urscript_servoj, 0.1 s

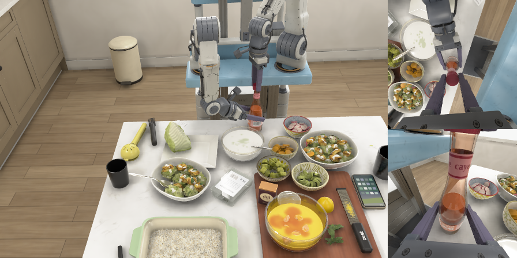R joints -5 48 135 71 60 -3, 479 32 75, -37 79 -49, 91 42 0, 62. L joints -39 -5 134 0 49 149, 481 22 219, 1 -1 -100, -94 -34 -1, 30. Torso joints 631. Camera 1782 -124 1035, -78 -7 -62, -4 100 -6
servoj([-0.0858, 0.8305, 2.3526, 1.2422, 1.0445, -0.0448]) # right
rq_move(58) # right
servoj([-0.6791, -0.0810, 2.3457, 0.0024, 0.8638, 2.5985]) # left
rq_move(159) # left
set_torso([0.631])

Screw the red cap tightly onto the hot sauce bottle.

servoj([-0.0788, 0.8326, 2.3513, 1.2374, 1.0515, -0.0493]) # right
rq_move(91) # right
servoj([-0.6687, -0.0707, 2.3470, 0.0002, 0.8612, 2.5903]) # left
rq_move(175) # left
